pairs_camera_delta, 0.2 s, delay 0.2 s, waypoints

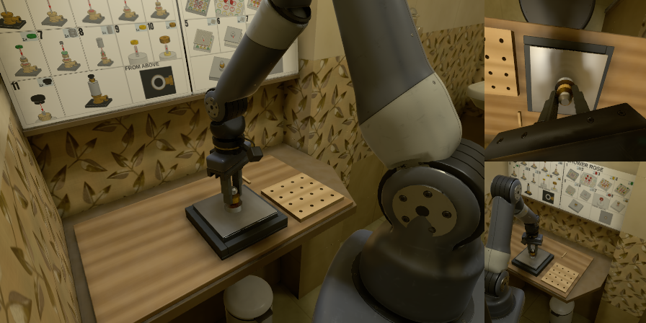R -22 79 701, 5 88 46, -54 41 -73, 29. Base. Camera 492, -5 -88 -47

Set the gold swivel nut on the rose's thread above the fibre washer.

position x=+1 y=+2 z=+1 rotation rx=+0.0 ry=-0.5 rz=-0.3 grip=+7 | base forward=+0 left=+0 turn_left=+0.0
